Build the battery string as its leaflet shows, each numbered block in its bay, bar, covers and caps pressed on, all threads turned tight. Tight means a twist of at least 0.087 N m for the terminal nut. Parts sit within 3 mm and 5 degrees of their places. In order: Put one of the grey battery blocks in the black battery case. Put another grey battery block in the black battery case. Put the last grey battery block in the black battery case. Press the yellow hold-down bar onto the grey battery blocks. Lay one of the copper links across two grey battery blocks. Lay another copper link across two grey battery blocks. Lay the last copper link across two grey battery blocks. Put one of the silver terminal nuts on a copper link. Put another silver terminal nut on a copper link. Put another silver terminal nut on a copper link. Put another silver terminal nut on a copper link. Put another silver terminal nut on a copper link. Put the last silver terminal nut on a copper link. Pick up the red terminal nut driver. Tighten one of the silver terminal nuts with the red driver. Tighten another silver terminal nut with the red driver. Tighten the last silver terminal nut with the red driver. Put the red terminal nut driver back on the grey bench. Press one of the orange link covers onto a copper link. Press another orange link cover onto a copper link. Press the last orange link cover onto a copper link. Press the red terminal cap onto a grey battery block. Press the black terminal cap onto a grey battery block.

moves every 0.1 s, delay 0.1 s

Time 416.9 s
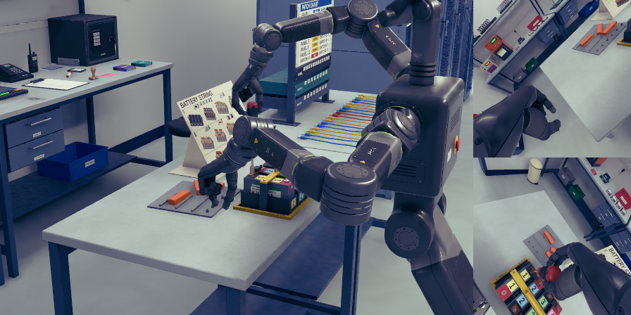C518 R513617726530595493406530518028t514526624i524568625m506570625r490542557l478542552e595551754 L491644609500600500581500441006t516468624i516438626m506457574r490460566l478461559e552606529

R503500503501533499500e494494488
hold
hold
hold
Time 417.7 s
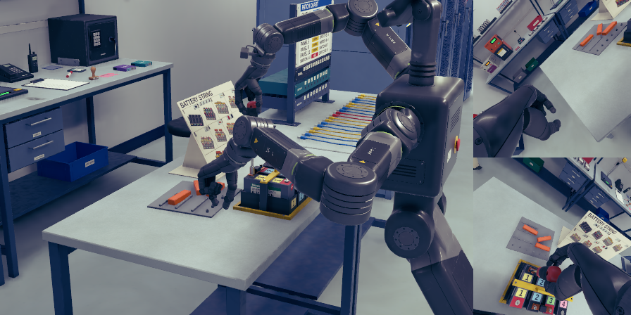C518 R513617727523595482424530558028t513526624i524568625m507570626r490542556l478542551e594549751 L491644609500600500581500441006t516468624i516438626m506457574r490460566l478461559e552606529

R500499498500466499500t499499500i500502500m500503500e500513513
R500499498500451499500t500499500i500502500m500503500
R501499498499443500500t500495500i500505500m500505500r500499501l500499501e498525519
R502499498499441500500t502495500m500503500r500497503
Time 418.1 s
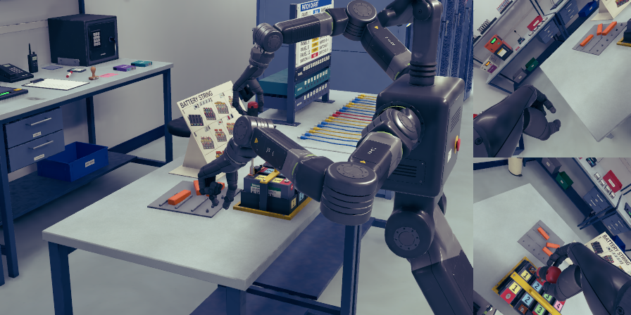C518 R513617726531595495407531518033t512524624i524571625m506573625r490542556l478542551e593555756 L491644609500600500581500441006t516468624i516438626m506457574r490460566l478461559e552606529

R503499498500441501500t502497500i499502500m500500499r500499506l501498505
R504499498500445501500i499499500m500498500r500499505l501499504e489523507
R503499499500464501500t501501500l501498504e492512502
R502499500500486500500t501501500r500500502l501499503
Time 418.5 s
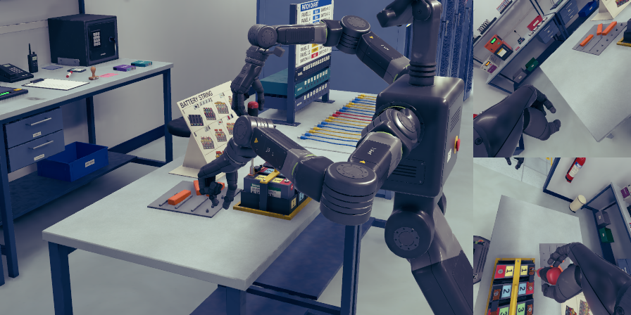C518 R513617726525595518424531443040t514519624i524574625m506575625r490540561l478540555e590566761 L491644609500600500581500441006t516468624i516438626m506457574r490460566l478461559e552606529

R502500501r500500502
Rr500500502
Rt500503500i500498500m500497500r500500503l500501502
R501499501500506500500t500508500i500492500m500491500
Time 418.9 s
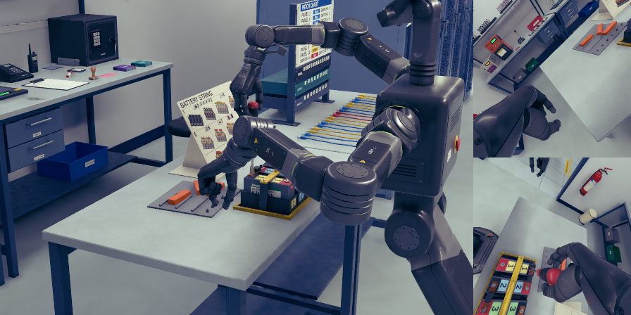C518 R513617726522595521432531434038t515520624i524573625m506574625r490540564l479539558e589567761 L491644609500600500581500441006t516468624i516438626m506457574r490460566l478461559e552606529

R500499501500513500500t500506500i500494500m500494500
R500499502500527500500t501510498i500496499m500496498r500500499
R500499503500540500500t502523493i499493498m500490496r500500497l500500498e509482496
R500499504500546500500t504534487i498488496m499484493
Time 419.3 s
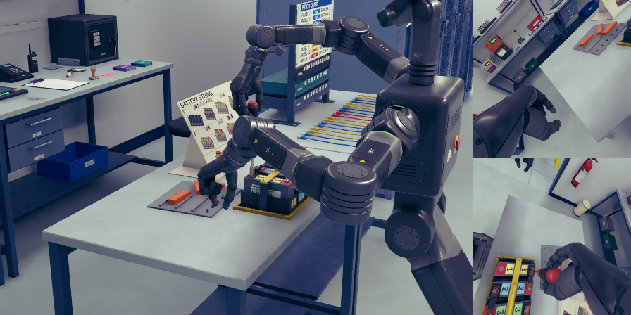C518 R513617726527595516420531449030t515524625i524566625m506570626r490540566l479539559e591565761 L491644609500600500581500441006t516468624i516438626m506457574r490460566l478461559e552606529

R500499504500548500500i498488496m499482493r500500497l501500497e507477488
R500499504500548500500t508533488i498486496m498478492r500500497e504476484
R501499504500549500500l501501498e502477482
R502499504500549500500t510533487r500500497l500500498e499479480
